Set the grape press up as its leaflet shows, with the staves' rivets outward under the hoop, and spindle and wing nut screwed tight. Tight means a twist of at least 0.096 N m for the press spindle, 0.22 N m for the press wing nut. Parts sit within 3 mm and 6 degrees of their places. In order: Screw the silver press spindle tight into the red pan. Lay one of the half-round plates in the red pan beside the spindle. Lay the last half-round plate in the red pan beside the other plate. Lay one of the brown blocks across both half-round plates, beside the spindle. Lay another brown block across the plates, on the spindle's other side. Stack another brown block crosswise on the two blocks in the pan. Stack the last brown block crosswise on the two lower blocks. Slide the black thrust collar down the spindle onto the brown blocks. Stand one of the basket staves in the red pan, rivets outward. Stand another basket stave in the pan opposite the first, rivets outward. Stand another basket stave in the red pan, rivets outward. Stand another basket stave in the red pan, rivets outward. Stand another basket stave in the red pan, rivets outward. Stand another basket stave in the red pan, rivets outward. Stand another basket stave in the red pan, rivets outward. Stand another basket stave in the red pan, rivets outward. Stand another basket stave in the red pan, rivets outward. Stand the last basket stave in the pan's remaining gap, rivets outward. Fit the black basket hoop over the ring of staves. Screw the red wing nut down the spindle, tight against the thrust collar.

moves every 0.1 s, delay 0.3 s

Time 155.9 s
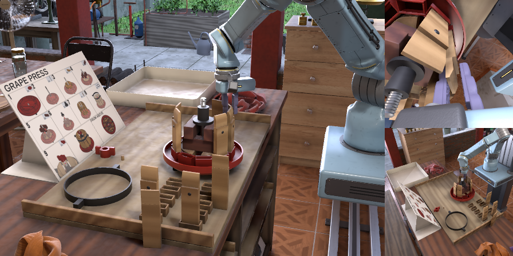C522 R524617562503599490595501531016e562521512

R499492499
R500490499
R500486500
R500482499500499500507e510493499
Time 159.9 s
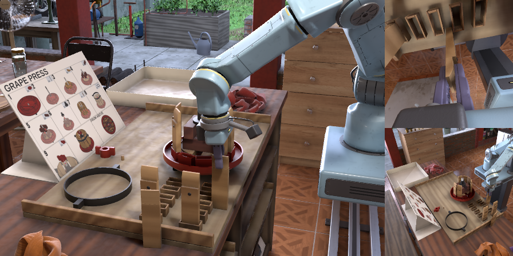C522 R515624494510599497529500596009e578528486

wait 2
R500488500
R500474500e510488505
R500461501e514482509
R500452502e515478514
R499449511500498500500e513476520
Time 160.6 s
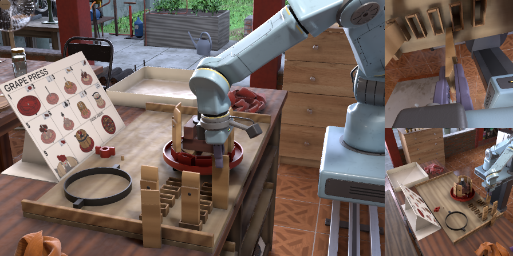C522 R515622494510599497529500596008e579527487

R498452520e509476524
R496459530500497500500e504478527
R495464538500496500500e501481528
R495470544500495500500e498484528
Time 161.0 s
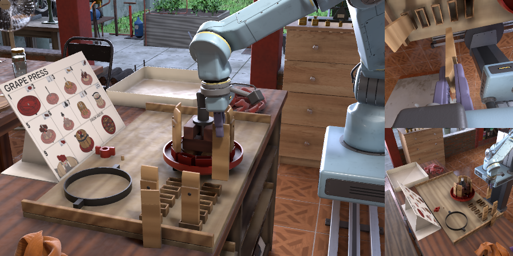C522 R515602496510599497528500596008e585518493

R495475547500495500500e497486528
R496478549500495500500e495488527
R495479550500494500500e494490527
R495480550500494500500e493492526
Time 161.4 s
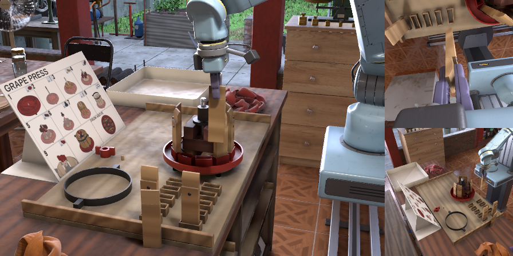C522 R514586512510599498523500597008e586509505

R495481551500495500500e492494525
R495484551501495500500
R494488552501495500500
R494495553500494500500
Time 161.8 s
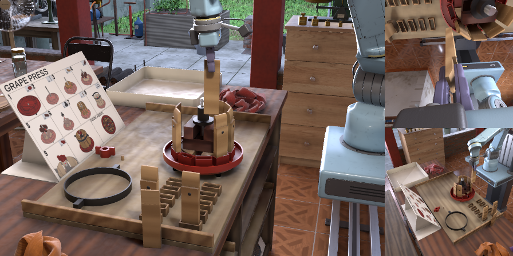C522 R511576534510599498514501599008e583505517

R495503551500494500500
R496517546500495500500e479508514
R496532537500496500500
R497545523
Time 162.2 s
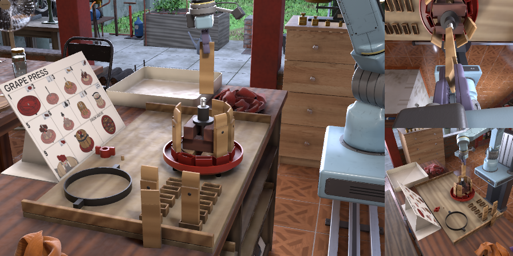C522 R509571554510599499507500600008e578504528

R499551512
R500551503e479517494
R500550500e479518493
R500541499e483515495
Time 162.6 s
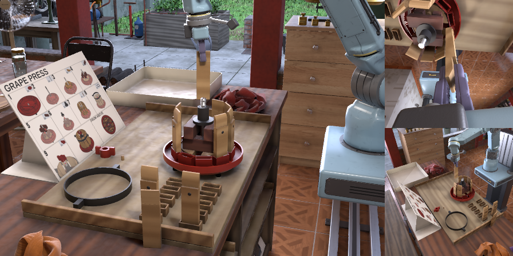C522 R507584574511599499500501600008e568508533

R500526500
R501513500
hold
hold
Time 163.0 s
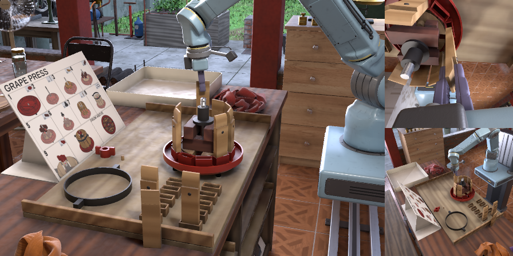C522 R507605575511599500500500600008e559516531

hold
hold
R499505499500499500500
R499510499
R499514500
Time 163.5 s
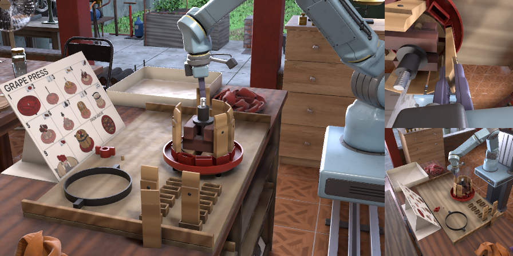C522 R507608575510599500500500600008e557517531

R500514500
R500513500
R500511500
R500506500
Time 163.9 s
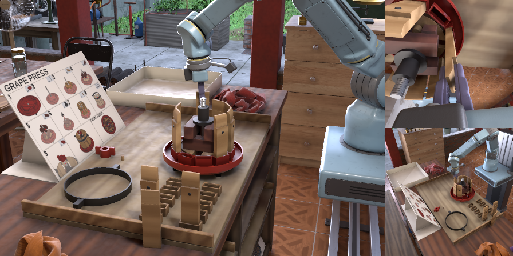C522 R507612574511599500499500600008e556519531

hold
hold
R500501500500500500510
R500501500500500500508
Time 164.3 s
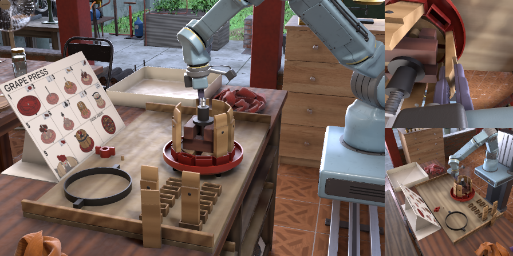C522 R507616574510599500499500600008e554520531

hold
hold
hold
hold
